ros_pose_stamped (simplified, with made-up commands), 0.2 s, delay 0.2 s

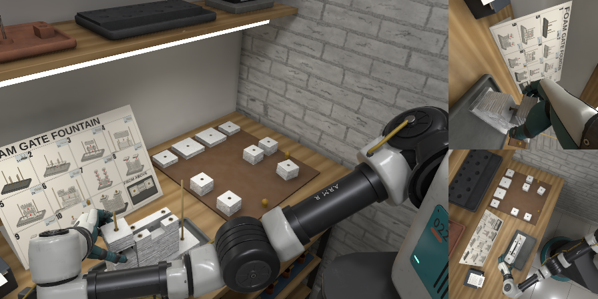R 552 -283 948, -56 -38 -74, 57 -82 -1, 80, tips 15 -1 124, 21 94 126, 4 94 125, -12 95 121, -27 95 107. Base. Camera 379 262 1575, -9 -82 -56, -100 7 6
pose: {position: {x: 0.5520, y: -0.2828, z: 0.9476}, orientation: {x: 0.889, y: 0.281, z: -0.347, w: 0.105}}
gripper: {position: 0.0798}
thumb: {thumb_x: 0.0149, thumb_y: -0.0010, thumb_z: 0.1243}
index: {index_x: 0.0207, index_y: 0.0937, index_z: 0.1255}
middle: {middle_x: 0.0040, middle_y: 0.0940, middle_z: 0.1254}
ring: {ring_x: -0.0125, ring_y: 0.0950, ring_z: 0.1215}
little: {little_x: -0.0273, little_y: 0.0948, little_z: 0.1071}
base: {forward: 0.0000, left: 0.0000, turn_left: 0.000}

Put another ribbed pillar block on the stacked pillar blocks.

pose: {position: {x: 0.5537, y: -0.2839, z: 0.9673}, orientation: {x: 0.921, y: 0.255, z: -0.285, w: 0.080}}
gripper: {position: 0.0690}
thumb: {thumb_x: 0.0149, thumb_y: 0.0050, thumb_z: 0.1243}
index: {index_x: 0.0207, index_y: 0.0897, index_z: 0.1255}
middle: {middle_x: 0.0041, middle_y: 0.0880, middle_z: 0.1254}
ring: {ring_x: -0.0124, ring_y: 0.0889, ring_z: 0.1214}
little: {little_x: -0.0273, little_y: 0.0908, little_z: 0.1091}
